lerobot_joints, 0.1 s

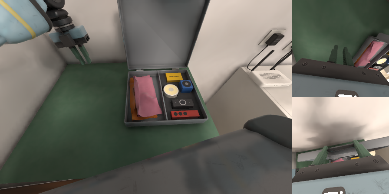R joints 152 29 -89 74 78 -90 -124, 681 -214 358, 61 -13 -78, -21 -98 0, 80. L joints 133 9 -94 38 106 -100 -157, 662 134 142, -14 -10 -99, -12 -99 11, 18. Torso joints 304. Base. Camera 215 -19 414, 56 -15 -81, -27 -96 0
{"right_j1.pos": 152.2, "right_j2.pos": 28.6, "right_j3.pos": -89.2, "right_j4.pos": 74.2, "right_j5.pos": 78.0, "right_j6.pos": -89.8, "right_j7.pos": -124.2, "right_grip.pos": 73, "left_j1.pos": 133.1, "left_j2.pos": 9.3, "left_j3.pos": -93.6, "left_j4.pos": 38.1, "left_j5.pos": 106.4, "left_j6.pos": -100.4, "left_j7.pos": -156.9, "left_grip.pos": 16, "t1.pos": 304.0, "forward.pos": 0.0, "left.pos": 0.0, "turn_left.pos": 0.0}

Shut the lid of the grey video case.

{"right_j1.pos": 153.9, "right_j2.pos": 30.1, "right_j3.pos": -88.0, "right_j4.pos": 79.3, "right_j5.pos": 87.3, "right_j6.pos": -97.7, "right_j7.pos": -120.3, "right_grip.pos": 62, "left_j1.pos": 133.0, "left_j2.pos": 8.9, "left_j3.pos": -93.7, "left_j4.pos": 37.2, "left_j5.pos": 106.3, "left_j6.pos": -100.4, "left_j7.pos": -157.4, "left_grip.pos": 16, "t1.pos": 304.3, "forward.pos": -0.1, "left.pos": 0.0, "turn_left.pos": 0.0}
